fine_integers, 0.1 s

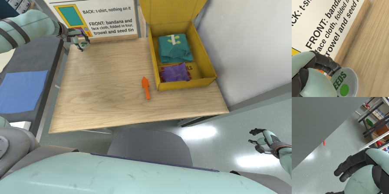R 231 -502 723, -1 0 -100, 88 -47 -1, 30, tips 13 18 105, 18 61 106, 3 61 106. L 618 427 861, 0 0 -100, -97 24 0, 52, tips 13 -6 105, 18 -71 105, 4 -71 105. Base. Head 7 55. Camera 166 9 1270, 38 7 -92, 11 -99 -2
23088,-50238,72320,-26882,-16178,152,3032,1261,1798,10457,1795,6093,10563,312,6087,10565,61752,42655,86103,-19324,24705,18,5231,1291,-639,10489,1822,-7148,10539,360,-7112,10501,0,0,0,1163,9675

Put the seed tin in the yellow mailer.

23077,-50240,72310,-26879,-16179,154,3043,1286,1805,10410,1798,6089,10565,315,6105,10570,60776,38547,86977,-19013,25073,-51,3721,1389,-1951,10455,1764,-6365,10517,401,-6548,10421,-10,12,-2,1163,9675
